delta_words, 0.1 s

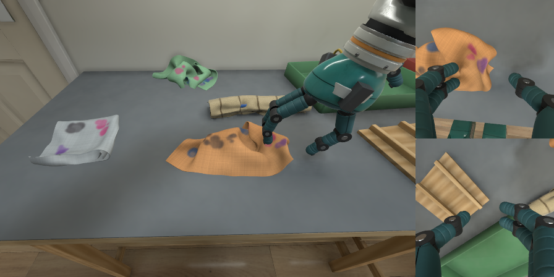R 339 126 260, -1 100 0, -87 -1 49, 39, tips 0 -29 145, 12 28 146, -12 28 146. L 152 221 216, -24 97 5, 95 24 -21, 68, tips 0 42 146, 12 -43 147, -12 -43 147. Base. Head 0 45. Camera 265, 0 71 71, 100 0 0

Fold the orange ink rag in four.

R right 0 open 1t500500500i500501500m500501500 L left 10 up 16 away 1 tipnear 1 cw 3 tipright 3 close 1t500503500i500500500m500499500 B500500500
